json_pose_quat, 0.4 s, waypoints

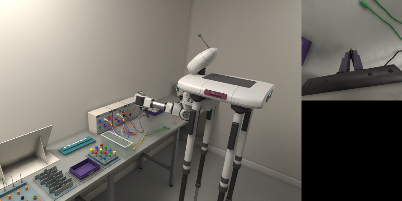R 744 -200 80, -28 -21 -94, -60 80 0, 12. Base. Camera -394 1360 966, 54 -76 -35, -80 -60 6
{"arm": {"position": [0.744, -0.200, 0.080], "rotation": [0.169, 0.312, -0.933, 0.056], "gripper": 0.012}, "base": [0.000, 0.000, 0.000]}

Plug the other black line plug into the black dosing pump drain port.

{"arm": {"position": [0.764, -0.189, 0.089], "rotation": [0.108, -0.061, -0.992, -0.013], "gripper": 0.000}}
